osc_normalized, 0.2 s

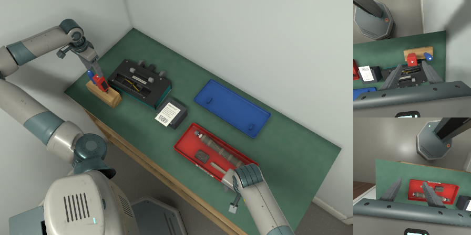R 503 -41 262, 0 0 -100, -51 86 0, 72. L 143 714 274, 0 0 -100, -52 85 0, 70. Base. Camera 299 -163 1297, 10 44 -89, 93 -35 -7

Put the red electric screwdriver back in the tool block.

done
